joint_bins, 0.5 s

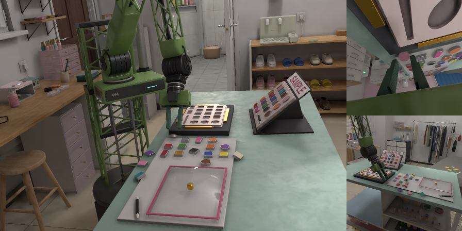R joints -5 41 128 -121 28 -16, 790 -28 33, 45 -36 -81, 63 77 1, 30. Torso joints 648. Base. Camera 1817 -479 495, -86 38 -34, 43 90 -10

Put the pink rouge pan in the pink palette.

129 131 125 133 124 122 95 128 128 128 128
